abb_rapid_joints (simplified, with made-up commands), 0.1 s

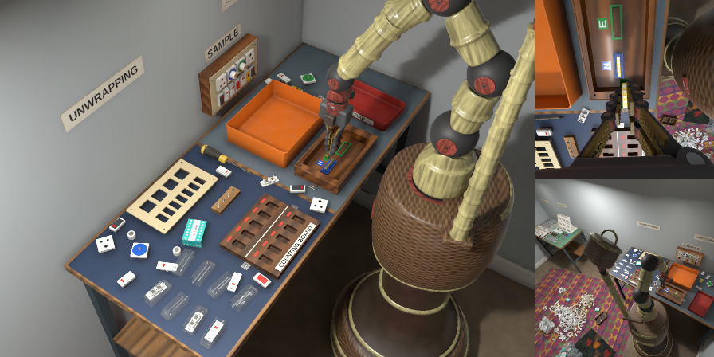R joints 18 -10 41 120 3 28 -91, 365 -99 138, 1 2 -100, -94 33 0, 8. Torso joints 257. Base. Camera 248 1228 1474, 16 -64 -75, -97 -24 0
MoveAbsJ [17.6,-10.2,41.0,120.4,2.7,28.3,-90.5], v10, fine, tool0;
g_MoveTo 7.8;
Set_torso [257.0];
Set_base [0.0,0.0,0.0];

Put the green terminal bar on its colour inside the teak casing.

MoveAbsJ [28.2,-8.7,40.9,119.0,0.4,28.6,-98.7], v500, fine, tool0;
g_MoveTo 0.0;
Set_base [0.0,-0.2,0.0];
